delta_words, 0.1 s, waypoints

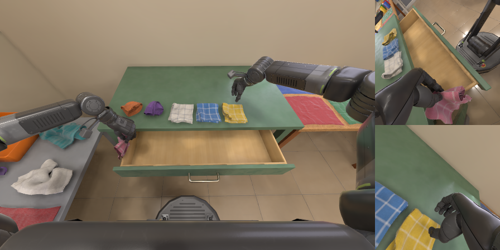R 260 470 548, 0 100 -9, -2 9 100, 40, tips 15 19 125, 21 74 125, 4 74 125, -12 75 122, -27 77 109. L -285 525 311, -29 96 0, -96 -29 -1, 0, tips 12 -41 125, 23 -50 126, 5 -53 126, -13 -47 121, -28 -48 109. Base. Head 0 52. Camera 1417, 0 80 60, 100 0 0

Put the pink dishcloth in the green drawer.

R up 1 tipaway 1 open 1t500500500i500500500m500500500r500500500l500500500 L right 24 down 14 tipaway 0t506468485i496518492m500510495r500500501l500500500 B500500500 E499500
